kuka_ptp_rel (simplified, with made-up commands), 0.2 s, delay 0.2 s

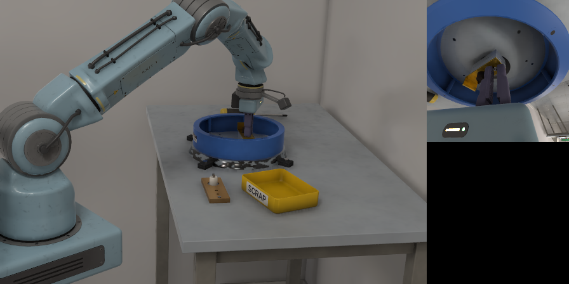R joints 10 56 33 73 -51 71 -117, 684 78 65, -1 0 -100, -83 -56 1, 7. Torso joints 458. Camera -506 -1114 609, 63 70 -32, 75 -66 3

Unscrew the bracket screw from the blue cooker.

PTP_REL {A1 0.30, A2 0.58, A3 1.02, A4 -0.66, A5 -1.57, A6 1.31, A7 -10.74}
GRIP(0.4)
